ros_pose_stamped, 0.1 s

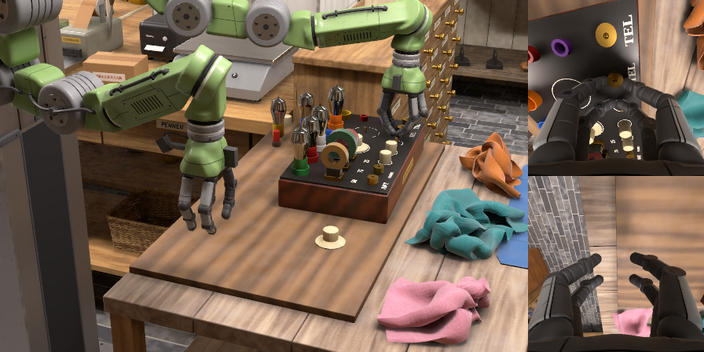R 472 -271 150, 0 0 -100, 0 100 0, 40, tips 18 -28 146, 18 28 146, -18 28 146, -18 -28 146. L 654 347 104, -1 -7 -100, 99 -17 0, 16, tips 18 14 145, 18 -17 148, -18 -7 146, -18 7 146. Base. Camera 1026 -1400 821, -34 84 -43, 93 37 0
right_pose: {position: {x: 0.4722, y: -0.2709, z: 0.1505}, orientation: {x: 0.000, y: -1.000, z: -0.001, w: 0.001}}
right_gripper: {position: 0.0398}
right_thumb: {thumb_x: 0.0184, thumb_y: -0.0279, thumb_z: 0.1462}
right_index: {index_x: 0.0184, index_y: 0.0279, index_z: 0.1465}
right_middle: {middle_x: -0.0184, middle_y: 0.0282, middle_z: 0.1463}
right_ring: {ring_x: -0.0184, ring_y: -0.0282, ring_z: 0.1464}
left_pose: {position: {x: 0.6544, y: 0.3467, z: 0.1039}, orientation: {x: 0.765, y: 0.643, z: -0.027, w: 0.023}}
left_gripper: {position: 0.0159}
left_thumb: {thumb_x: 0.0177, thumb_y: 0.0144, thumb_z: 0.1449}
left_index: {index_x: 0.0184, index_y: -0.0175, index_z: 0.1476}
left_middle: {middle_x: -0.0184, middle_y: -0.0066, middle_z: 0.1463}
left_ring: {ring_x: -0.0184, ring_y: 0.0073, ring_z: 0.1461}
base: {forward: 0.0000, left: 0.0000, turn_left: 0.000}

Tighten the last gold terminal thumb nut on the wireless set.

right_pose: {position: {x: 0.4726, y: -0.2693, z: 0.1508}, orientation: {x: 0.000, y: -1.000, z: 0.000, w: 0.001}}
right_gripper: {position: 0.0401}
right_thumb: {thumb_x: 0.0184, thumb_y: -0.0281, thumb_z: 0.1463}
right_index: {index_x: 0.0184, index_y: 0.0282, index_z: 0.1465}
right_middle: {middle_x: -0.0184, middle_y: 0.0285, middle_z: 0.1465}
right_ring: {ring_x: -0.0184, ring_y: -0.0285, ring_z: 0.1465}
left_pose: {position: {x: 0.6558, y: 0.3506, z: 0.1038}, orientation: {x: 0.764, y: 0.644, z: -0.025, w: 0.023}}
left_gripper: {position: 0.0145}
left_thumb: {thumb_x: 0.0179, thumb_y: 0.0144, thumb_z: 0.1443}
left_index: {index_x: 0.0184, index_y: -0.0164, index_z: 0.1456}
left_middle: {middle_x: -0.0184, middle_y: -0.0086, middle_z: 0.1453}
left_ring: {ring_x: -0.0184, ring_y: 0.0093, ring_z: 0.1451}
